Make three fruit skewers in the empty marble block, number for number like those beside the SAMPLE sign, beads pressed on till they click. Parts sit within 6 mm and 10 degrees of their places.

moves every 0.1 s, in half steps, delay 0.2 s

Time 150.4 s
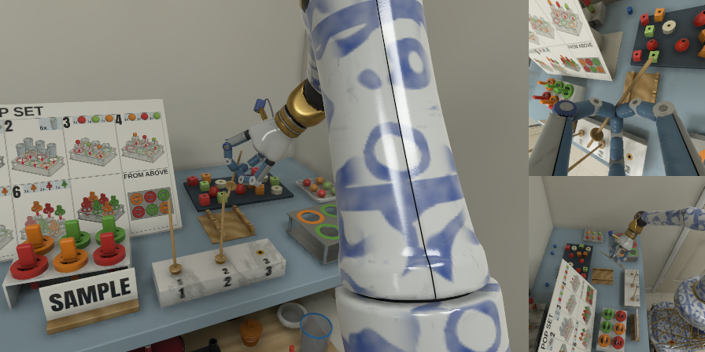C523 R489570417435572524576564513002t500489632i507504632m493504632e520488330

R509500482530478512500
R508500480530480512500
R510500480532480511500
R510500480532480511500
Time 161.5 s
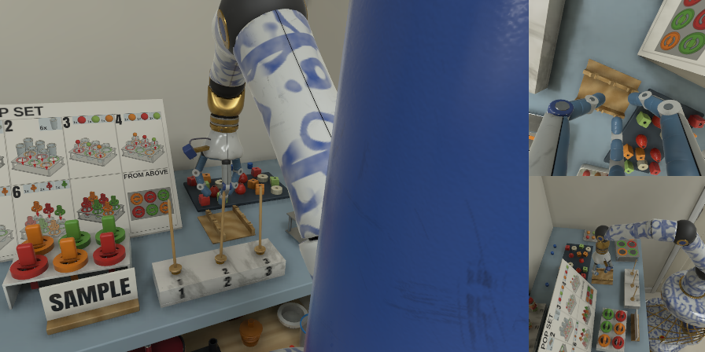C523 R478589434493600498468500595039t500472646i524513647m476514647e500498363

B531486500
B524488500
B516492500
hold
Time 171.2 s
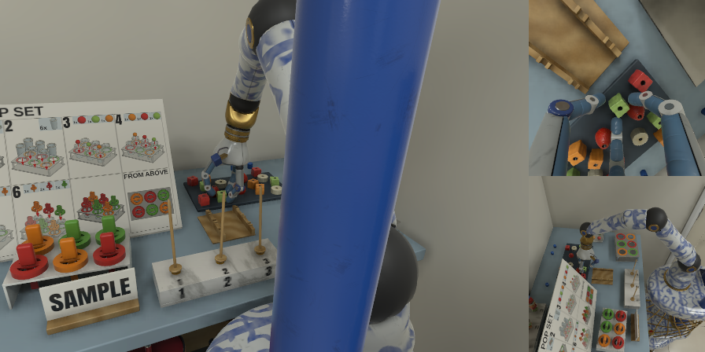C523 R478601455480598498438489578039t500473646i524513646m476514646e506501386

Rt500504500i497498500m504498500
R500500500
Rt500504500i497498500m504498500
Rt500504500i497498500m504498500
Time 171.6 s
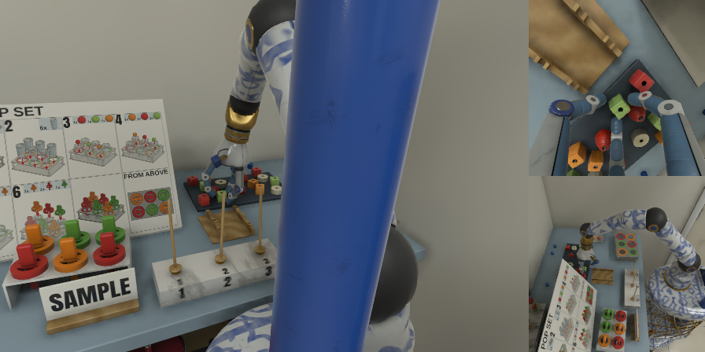C523 R478601455480598498438489578034t500476646i522512646m479512646e506501386

Rt500504500i497499500m504498500
Rt500504500i496499500m504498500
Rt500504500i496498500m504498500
Rt500501499i499499499m502499499
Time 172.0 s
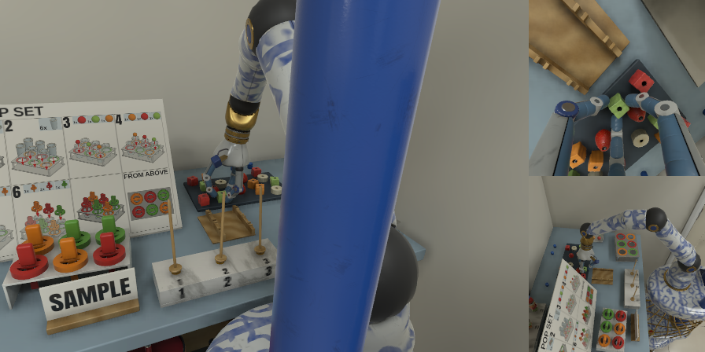C523 R478601455480598498438489578026t500480647i519511646m482510647e506501386

Rt500502498i497498498m504497497
hold
Rm504498498
Ri497499499
hold
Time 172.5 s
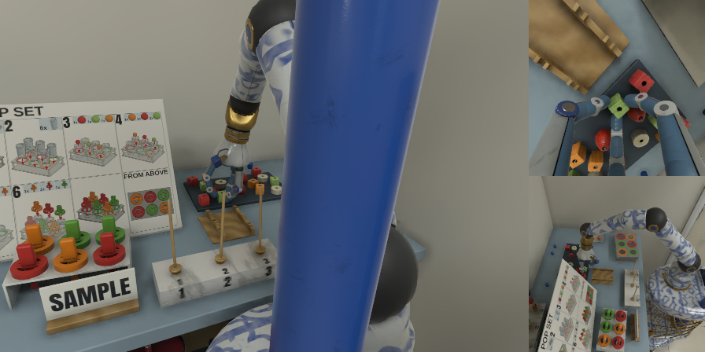C523 R478601455480598498438489578025t500480646i519510646m483510646e506501386

Rt500502500m503498499
hold
hold
hold
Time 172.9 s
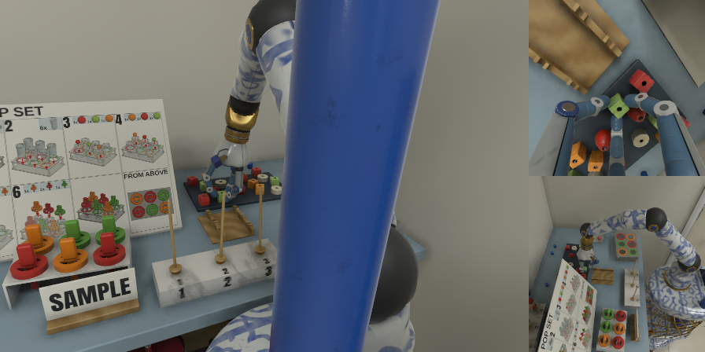C523 R478601455480598498438489578025t500480646i519510646m483510646e506501386

R500476500
R500450500
R501420497e502476472
R502402495500498500500
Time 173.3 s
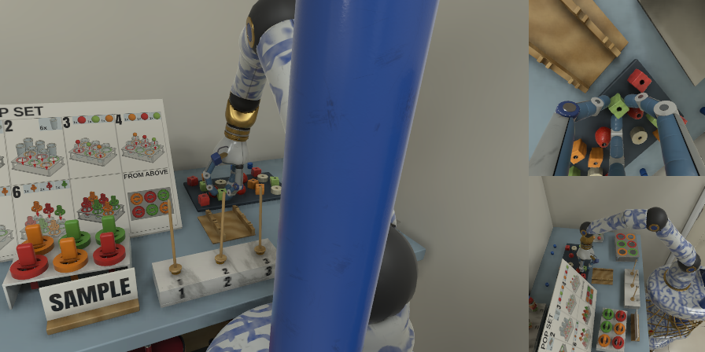C523 R478596455480598498439489578025t500480646i519510646m483510646e506499384

R504390489500496500500
R507390483499494498500
R510394471499490498500
R515400457499486498500
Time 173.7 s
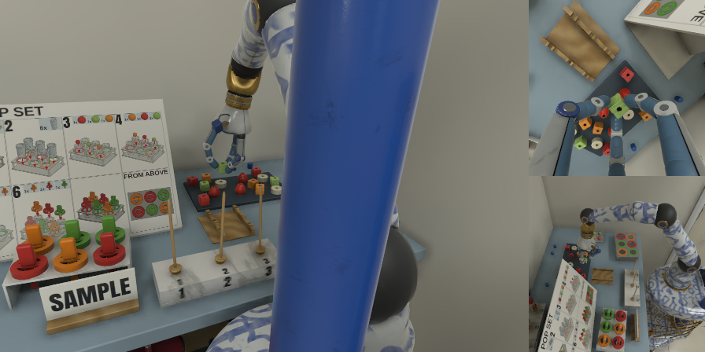C523 R479575453480598498437488576025t500480646i519510646m483510646e509493377

R523410442499482498500
R527422429499478498500
R529438414497472499500
R532452406496466497500
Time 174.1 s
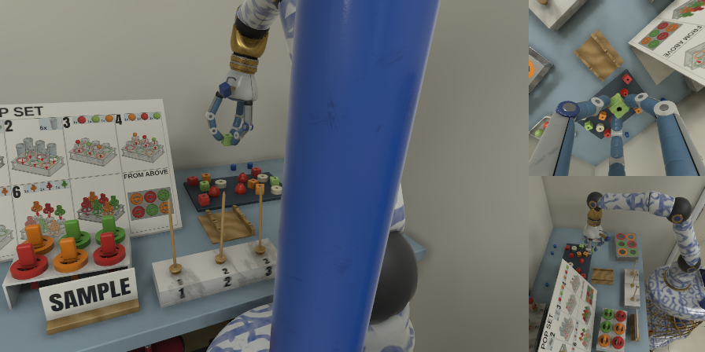C523 R483556441481598497428489568025t500480646i519510646m483510646e515485365

R536468400496464497500
R537478397497464499500
R539488394497466499500
R539496394497468499500
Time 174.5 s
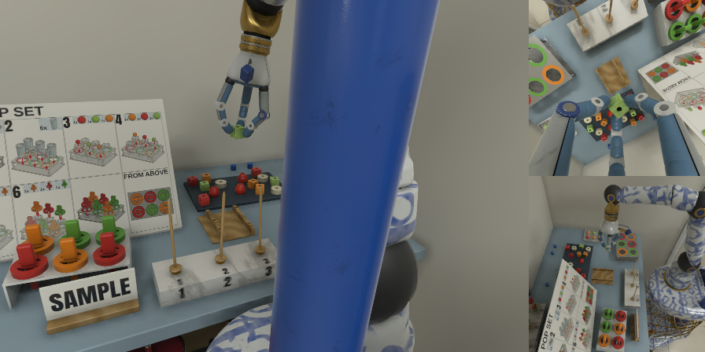C523 R491548421483598492413489549025t500480646i519510646m483510646e523478348

R538506397496472500500
R537512402495476498500
R527514424496484497500
R519514448497490499500
